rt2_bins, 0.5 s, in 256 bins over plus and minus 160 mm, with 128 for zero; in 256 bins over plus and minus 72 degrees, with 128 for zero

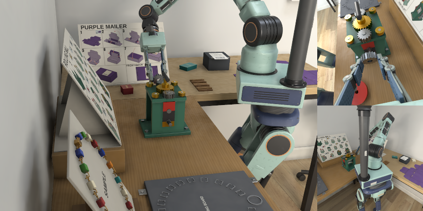R 406 48 155, -26 65 -71, 93 36 0, 38. Base. Camera 193 1386 633, 14 -90 -41, -99 -16 3

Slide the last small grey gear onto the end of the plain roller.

0 124 140 94 124 135 128 201 128 128 128
